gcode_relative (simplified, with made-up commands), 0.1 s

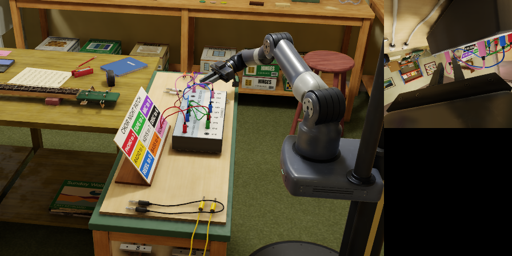R 479 -470 111, 75 59 -29, -62 78 -1, 24. Base. Camera 378 1486 998, 7 -87 -49, -100 -9 2

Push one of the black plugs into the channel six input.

G91 G1 X-11.0 Y-1.7 Z17.0 A-1.9 B4.2 C0.9 S23.6
